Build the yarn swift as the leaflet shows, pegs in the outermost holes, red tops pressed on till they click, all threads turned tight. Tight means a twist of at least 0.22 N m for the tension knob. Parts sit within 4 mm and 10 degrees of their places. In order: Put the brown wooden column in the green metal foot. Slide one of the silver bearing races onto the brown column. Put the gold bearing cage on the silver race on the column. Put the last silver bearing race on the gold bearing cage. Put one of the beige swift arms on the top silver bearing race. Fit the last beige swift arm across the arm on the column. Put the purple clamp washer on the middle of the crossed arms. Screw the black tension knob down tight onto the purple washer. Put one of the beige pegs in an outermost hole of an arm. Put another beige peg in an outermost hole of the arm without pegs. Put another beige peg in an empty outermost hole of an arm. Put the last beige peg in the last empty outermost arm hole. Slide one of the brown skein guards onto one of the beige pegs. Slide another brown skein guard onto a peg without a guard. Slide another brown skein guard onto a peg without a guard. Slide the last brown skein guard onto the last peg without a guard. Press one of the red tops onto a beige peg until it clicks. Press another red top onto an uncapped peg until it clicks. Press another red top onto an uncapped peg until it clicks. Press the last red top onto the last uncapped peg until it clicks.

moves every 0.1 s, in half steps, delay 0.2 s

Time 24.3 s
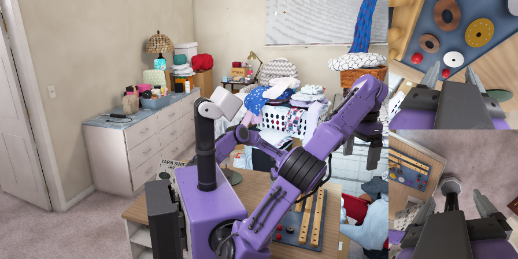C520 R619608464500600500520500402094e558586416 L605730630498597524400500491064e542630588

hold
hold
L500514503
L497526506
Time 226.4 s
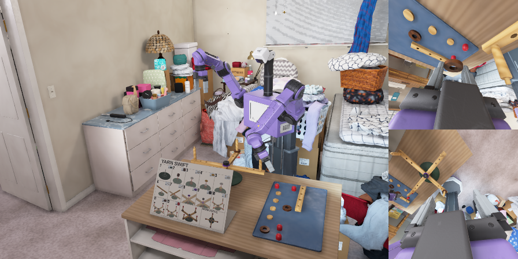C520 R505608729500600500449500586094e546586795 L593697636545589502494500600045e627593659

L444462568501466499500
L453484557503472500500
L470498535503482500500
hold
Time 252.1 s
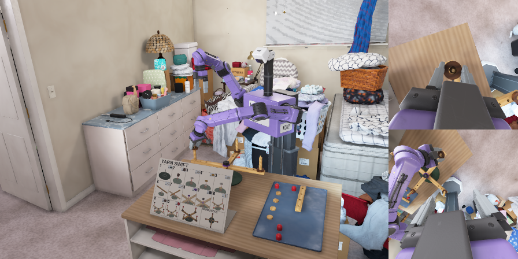C520 R505608729500600500449500586094e546586795 L488694704473588540583500556042e584628670

L500568500e494536495
L500568500e497536494
L500566500e492536500
L500564500e492536503
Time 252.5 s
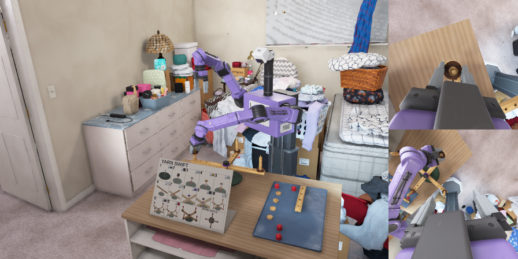C520 R505608729500600500448500586094e546586795 L488704704473588540583499556042e582633669

L500546500
L501524499
L501506499
hold
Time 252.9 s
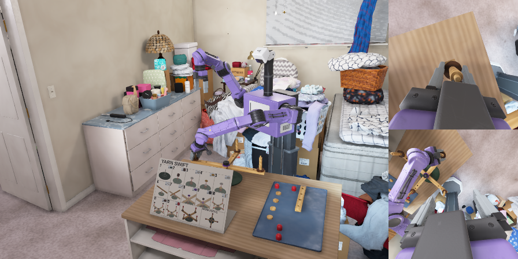C520 R505608729500600500449500586094e546586795 L488714705473588540583500556042e581638670

hold
L501500499500500500514
hold
hold
hold
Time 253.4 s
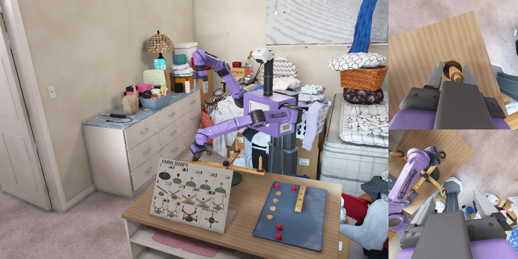C520 R505608729500600500449500586094e546586795 L488714704473588540583500556056e581638670

L500486500
L501460499499498499500
L501428493
L505400486497496500500
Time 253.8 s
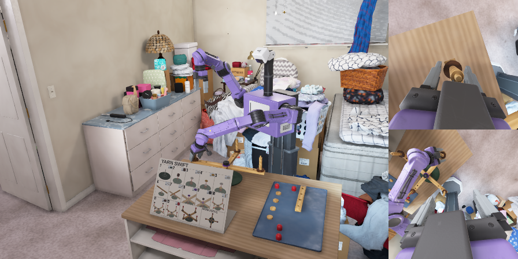C520 R505608729500600500448500586094e546586795 L488712704473588540583500556056e582637669

L507386474497494500500
L511382461497490497500
L516402441497484494500
L526434413493476493500
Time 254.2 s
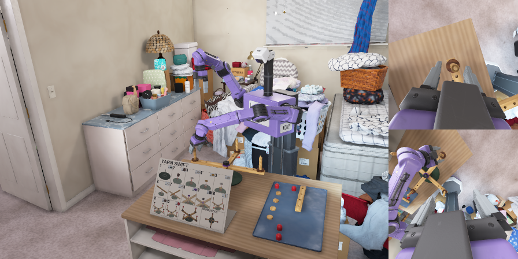C520 R505608729500600500448500586094e546586795 L489694701472588537581501559056e586625668

L535468391490468491500e542464466
L543492379490464488500
L551504379491462486500
L554510384491462486500
